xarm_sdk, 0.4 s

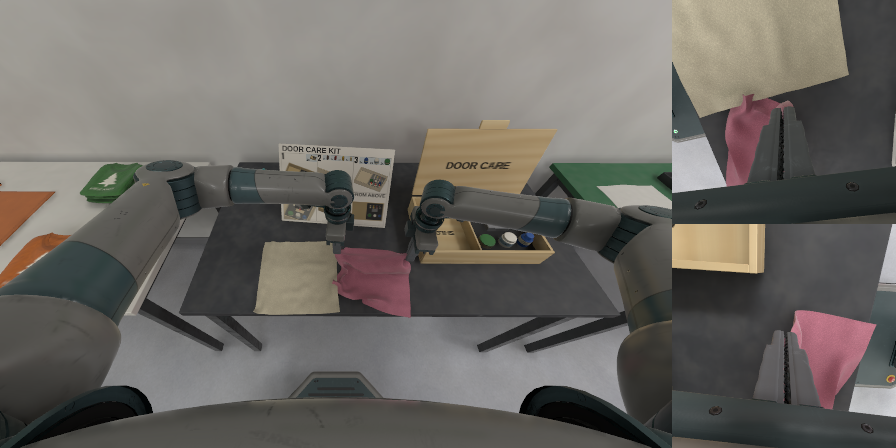R 515 -235 113, 0 0 -100, -100 9 0, 2. L 534 -4 125, 0 0 -100, 100 -9 0, 2. Base. Head 0 52. Camera 132 -1 771, 61 0 -79, 0 -100 0
right.set_servo_cartesian([514.5, -235.0, 113.1, 180.0, 0.1, -95.0])
right.set_gripper_position(16)
left.set_servo_cartesian([533.8, -4.2, 125.2, 179.8, -0.1, 85.0])
left.set_gripper_position(14)
base.move(0.0, 0.0, 0.0)
head.move(0.0, 51.9)

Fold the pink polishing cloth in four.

right.set_servo_cartesian([525.6, -236.7, 110.4, 179.0, 0.1, -95.0])
right.set_gripper_position(34)
left.set_servo_cartesian([542.7, -5.7, 122.2, 180.9, -0.1, 85.0])
left.set_gripper_position(6)
